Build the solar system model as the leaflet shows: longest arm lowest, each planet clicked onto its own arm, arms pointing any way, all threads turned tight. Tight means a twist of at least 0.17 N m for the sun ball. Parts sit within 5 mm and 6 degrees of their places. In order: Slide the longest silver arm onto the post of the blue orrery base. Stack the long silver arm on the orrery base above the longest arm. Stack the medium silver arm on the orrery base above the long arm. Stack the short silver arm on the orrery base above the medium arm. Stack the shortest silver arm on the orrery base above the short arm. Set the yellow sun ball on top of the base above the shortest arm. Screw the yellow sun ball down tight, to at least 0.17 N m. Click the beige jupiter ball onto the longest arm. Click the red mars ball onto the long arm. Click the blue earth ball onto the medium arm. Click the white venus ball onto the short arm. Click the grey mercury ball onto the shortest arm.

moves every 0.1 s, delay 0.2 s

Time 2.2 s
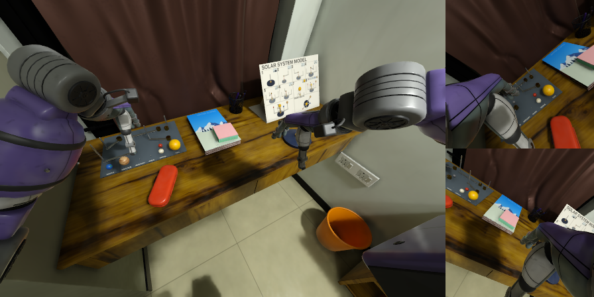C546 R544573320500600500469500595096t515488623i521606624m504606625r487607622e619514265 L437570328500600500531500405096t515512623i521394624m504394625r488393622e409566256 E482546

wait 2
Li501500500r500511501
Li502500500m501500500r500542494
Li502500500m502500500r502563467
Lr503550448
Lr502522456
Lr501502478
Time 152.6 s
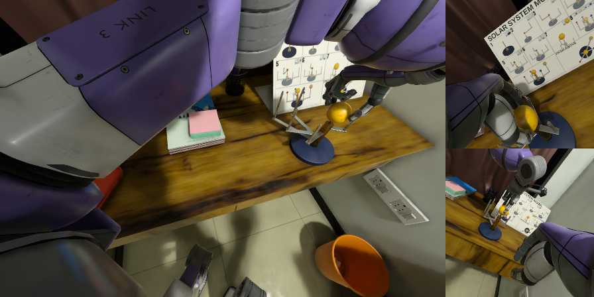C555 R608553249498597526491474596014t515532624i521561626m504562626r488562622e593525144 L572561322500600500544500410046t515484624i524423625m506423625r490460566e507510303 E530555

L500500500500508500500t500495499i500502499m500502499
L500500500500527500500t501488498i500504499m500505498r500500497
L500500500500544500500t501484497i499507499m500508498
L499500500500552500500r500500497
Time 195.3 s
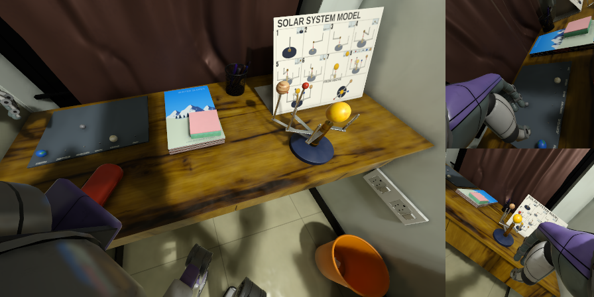C555 R608552249491597524466474591015t515532625i521561626m504561626r488562622e598528149 L363566314501600500456500410035t515478624i523428626m506428625r490460566e379537229 E530555

L497533499500498500500e504514498
L500518500
hold
hold
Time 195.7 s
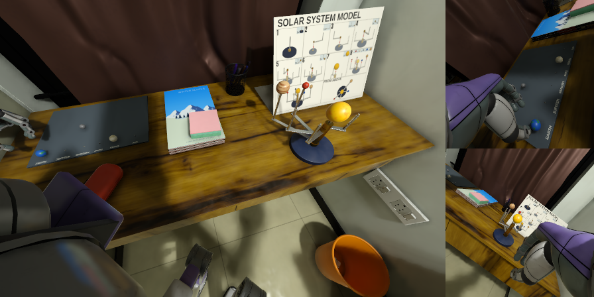C555 R608552249491597524466474591015t515532625i521561626m504561626r488562622e598528149 L358583313500600500461500408035t515478624i523428626m506428625r490460566e381544228 E530555

L500500500
L500501500
L501507500
L502513500
L502520500
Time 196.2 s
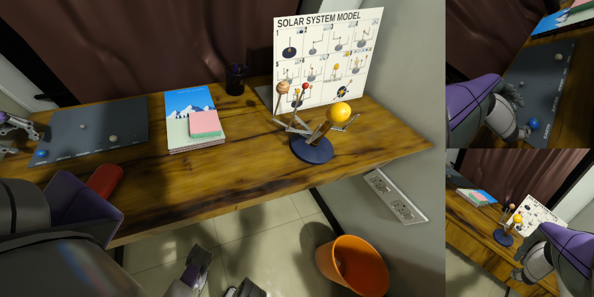C555 R608552249491597524466474591015t515532625i521561626m504561626r488562622e598528149 L358585313500600500461500408035t515478624i523428626m506428625r490460566e381545229 E530555

L501523500
L500520500
L500514500
L500507500e499498500
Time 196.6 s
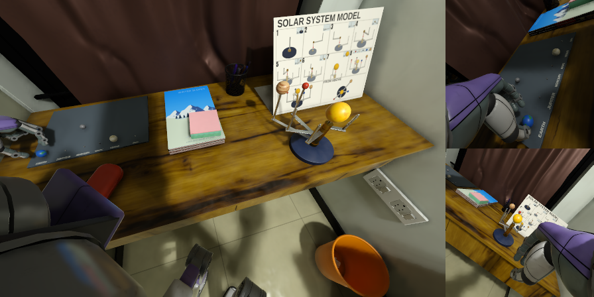C555 R608552249491597524466474591015t515532625i521561626m504561626r488562622e598528149 L358592313500600500461500408035t515478624i523428626m506428625r490460566e382548228 E530555

hold
hold
Lt500497500i500504500m500503500
Lt500495500i500506500m500505500
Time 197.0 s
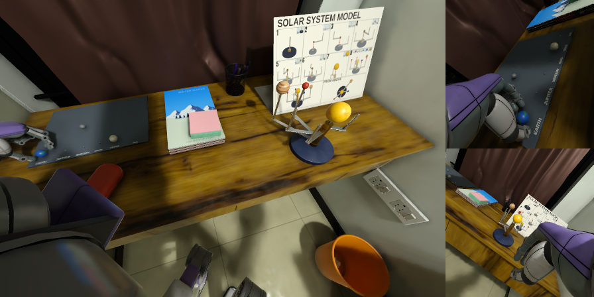C555 R608552249491597524466474591015t515532625i521561626m504561626r488562622e598528149 L358596313500600500461500408035t515478624i523428626m506428625r490460566e382548228 E530555

Li500506500m500505500
Lt500496500i500506500m500505500
Lt500497500i500506500m500505500
Lt500497500i500506500m500505500
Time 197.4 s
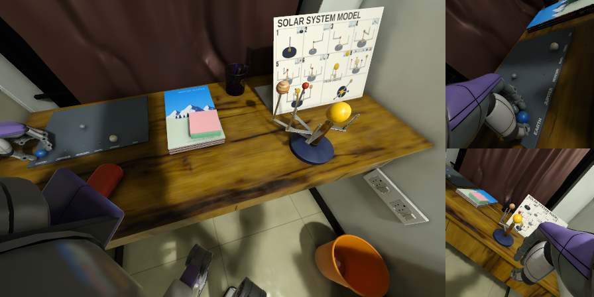C555 R608552249491597524466474591015t515532625i521561626m504561626r488562622e598528149 L358596313500600500461500408025t515473624i523434626m506433625r490460566e382548228 E530555

Lt500496500i500506500m500505500
Lt500501500i500502499m500505500
Lm500505500
Lt501494499i500505499m500502499
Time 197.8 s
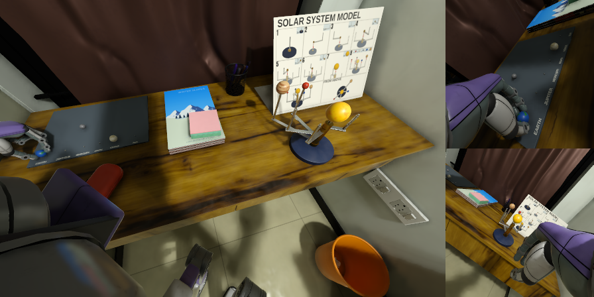C555 R608552249491597524466474591015t515532625i521561626m504561626r488562622e598528149 L358596313500600500461500408017t515471625i524439626m506439626r490460566e382548228 E530555

Lt501487497i499507499m500503498r500500497
hold
Lt501488497i499507498m500505498r500500497
Lr500500497
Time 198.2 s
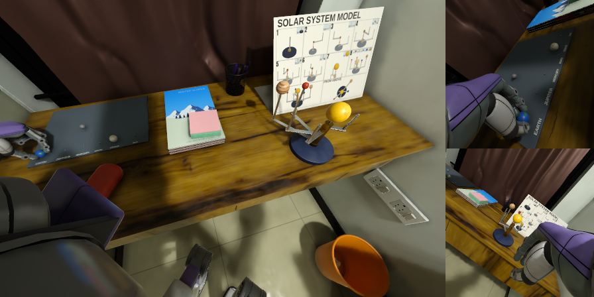C555 R608552249491597524466474591015t515532625i521561626m504561626r488562622e598528149 L358596313500600500461500408015t515471624i524441626m506440626r490460564e382548228 E530555

hold
Lt501488497r500500497
hold
Lr500499497
hold
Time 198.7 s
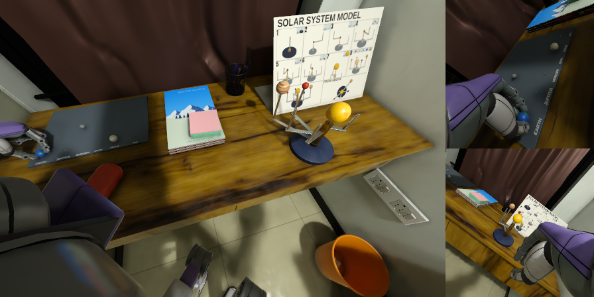C555 R608552249491597524466474591015t515532625i521561626m504561626r488562622e598528149 L358596313500600500461500408015t515470624i525441626m506440625r490459560e382548228 E530555

hold
Lr500499498
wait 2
L500489500
L501476500
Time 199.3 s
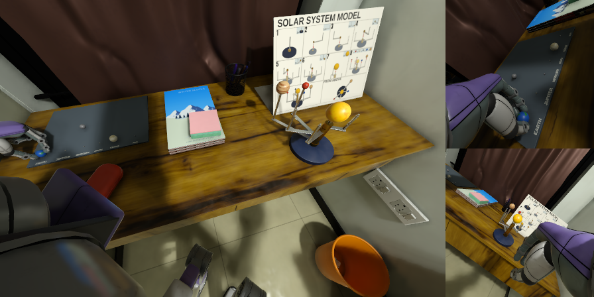C555 R608552249491597524466474591015t515532625i521561626m504561626r488562622e598528149 L358596313500600500461500408015t515470624i525441626m506440626r490458556e382548228 E530555

L505460501500501500500
L511451503
L520449506500502500500
L529452508500502500500t502487496i498508497m500506497r500499500e496483502
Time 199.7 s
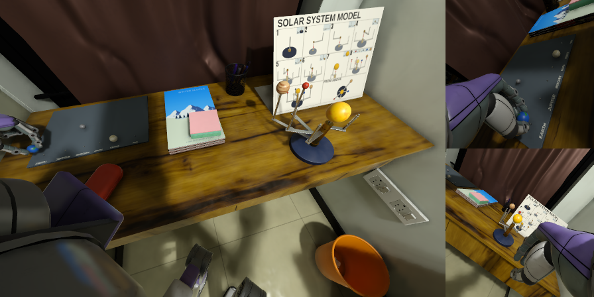C555 R608552249491597524466474591015t515532625i521561626m504561626r488562622e598528149 L359587313500600500461500408015t515470624i525441626m506440626r490458556e381544228 E530555

L538458510500502500500t502485496i498509497e497488503
L544465511500502500500m500507497
L549471512500503500500
L552476512500503499500
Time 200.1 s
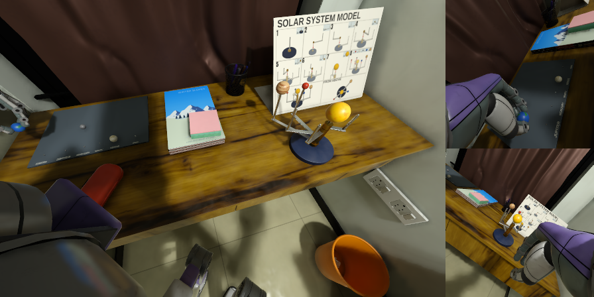C555 R608552249491597524466474591015t515532625i521561626m504561626r488562622e598528149 L370567316500600500459500409014t515470624i524441626m506440625r490457556e379537228 E530555

L554481512500503499500
L555484512500503499500e496493515
L555487511500503499500e496495519
Re500502500 L556490511500503499500e496494522
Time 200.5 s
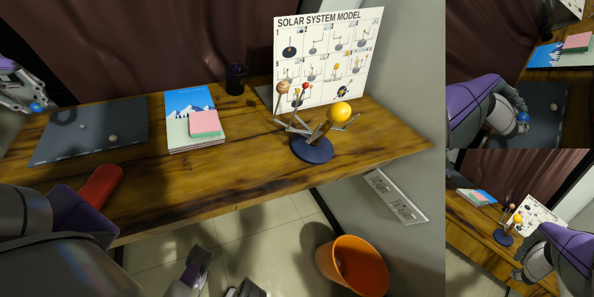C555 R608552249491597524466474591015t515532625i521561626m504561626r488562622e598528149 L391556321500600500455500411014t515470624i525441626m507440625r490457556e378531231 E530555

L557492510500503500500e497491528
L557494509500503500500t503484495e498492532
L558495508500503500500
L558497507500503499500
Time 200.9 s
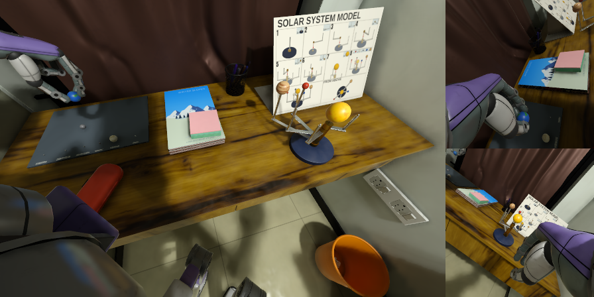C555 R608552249491597524466474591015t515532625i521561626m504561626r488562622e598528149 L414552326500600500451500413014t515470624i525441626m507440625r490457556e376528241 E530555

L557497507500503499500
L558498506500503499500
L557500505500503499500e512495551
L558500505501503499500e517499555
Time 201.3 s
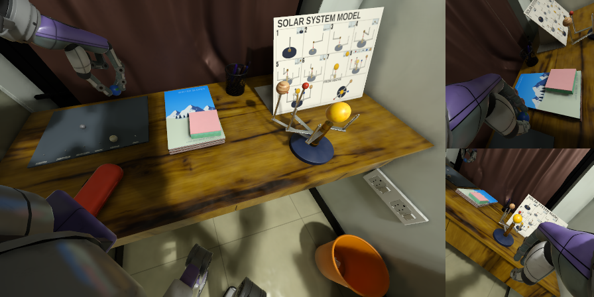C555 R608552249491597524466474591015t515532625i521561626m504561626r488562622e598528149 L439550329500600500448499415014t516470624i525441626m507440625r490457556e377524257 E530555

L559500504501503500500
L557500503500503500500
L559500502500503500500
L559500501500503499500
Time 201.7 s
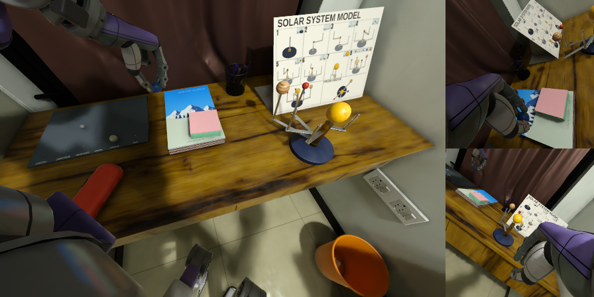C555 R608552249491597524466474591015t515532625i521561626m504561626r488562622e598528149 L463550331500600500444500417014t516470624i525441626m507440625r490457556e383522280 E530555

L558500501500503499500
L558500500500503500500
L559500499501503500500e553497541
L558500498501503500500e554496534
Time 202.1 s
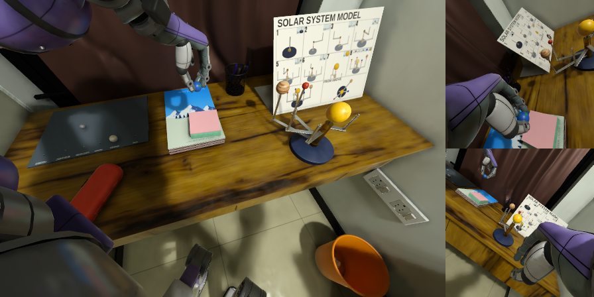C555 R608552249491597524466474591015t515532625i521561626m504561626r488562622e598528149 L487550332500600500441500420014t516470624i525441626m507440625r490457556e400522303 E530555

L557500497500503500500e553495528
L557500496500503499500
L559500496501503499500
L559501495500503500500
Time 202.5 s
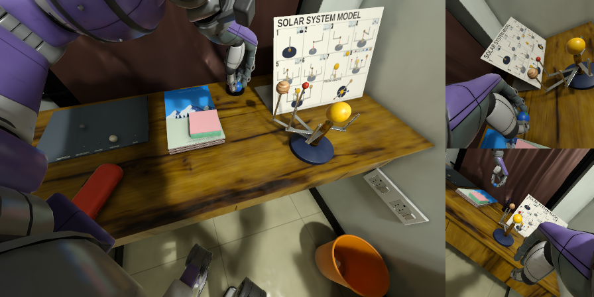C555 R608552249491597524466474591015t515532625i521561626m504561626r488562622e598528149 L511550331499600500437499422014t516470624i525441626m507440625r490457556e423520318 E530555

L558501494500503500500
L555502494500503499500e553496504
L542507495501502499500
L527511497501502499500
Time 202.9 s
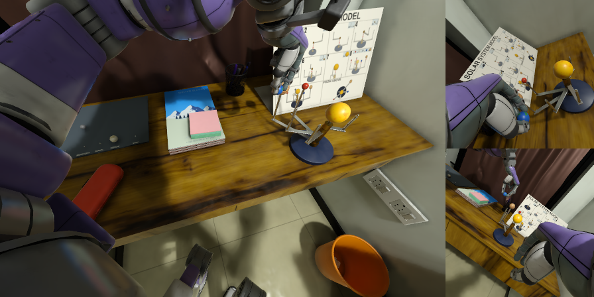C555 R608553249491597524466474591015t515532625i521561626m504561626r488562622e598528149 L536551329499600499434499425014t516470624i525441626m507440625r490457556e447520325 E530555

L513509498
hold
hold
hold
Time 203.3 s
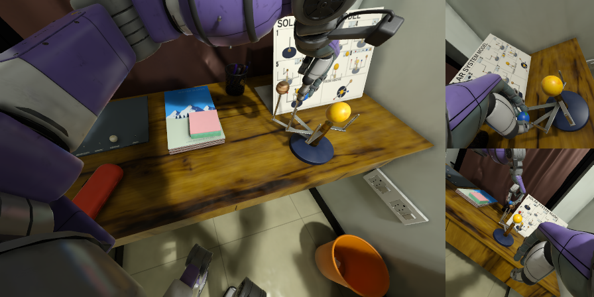C555 R608552249491597524466474591015t515532625i521561626m504561626r488562622e598528149 L549554328500600500432500427014t516470624i525441626m507440625r490457556e459520325 E530555

Lt501485496
L500500501
hold
hold
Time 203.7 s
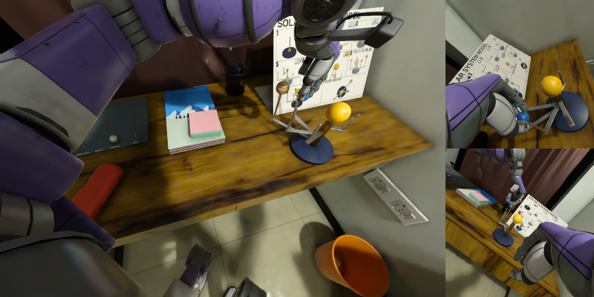C555 R608552249491597524466474591015t515532625i521561626m504561626r488562622e598528149 L549554328500600500432500427014t516470624i525441626m507440625r490457556e459520325 E530555

hold
L498505501499500499500
L497510501499500497500
L497513501
L499513500500500498500
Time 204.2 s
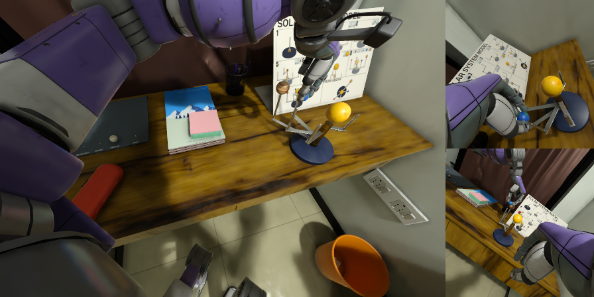C555 R608552249491597524466474591015t515532625i521561626m504561626r488562622e598528149 L549555328501600500432500427014t516470624i525441626m507440625r490457556e458521325 E530555

L500511500
L500507500
L500505500
L500505500
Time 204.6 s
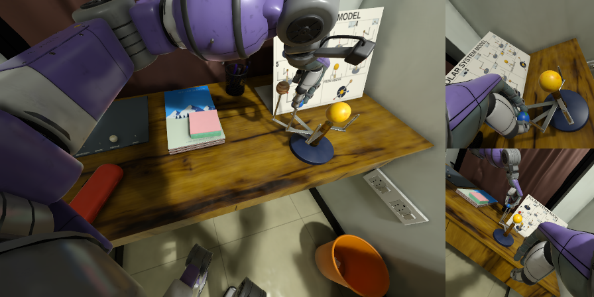C555 R608552249491597524466474591015t515532625i521561626m504561626r488562622e598528149 L548560328504600499432502427014t516470624i525441626m507440625r490457556e456525325 E530555

hold
hold
L500495500
L500488500
